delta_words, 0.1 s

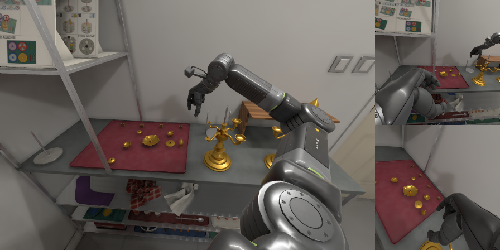R 28 288 543, -14 98 -11, -39 5 92, 34, tips 15 13 124, 16 81 126, 6 44 74, -10 40 66, -22 39 60. L -404 219 118, 65 71 26, 17 20 -97, 40, tips 15 -20 124, 21 -74 125, 4 -74 125, -12 -75 122, -27 -77 109. Base. Head -47 33. Camera 584, 1 56 83, 100 -1 0

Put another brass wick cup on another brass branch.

R left 8 down 13 away 56 tipaway 1 cw 7 tipright 1 open 1t500500500m500500500r500500500l500500500 L away 1 open 1t500500500i500500500m500500500r500500500l500499500 B500500500
